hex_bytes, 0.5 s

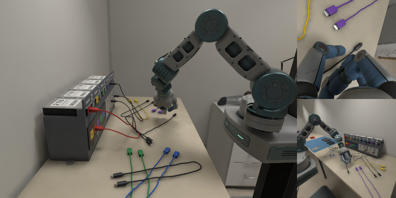R 106 371 919, 17 77 62, 96 0 -27, 12, tips 0 -16 157, -23 0 95, 0 15 157, 16 0 125. Base. Camera 434, 1 33 95, 100 -3 0

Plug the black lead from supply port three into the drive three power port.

7DF8D58406617FDA0DECA800800800800800800800800800800800800800800800
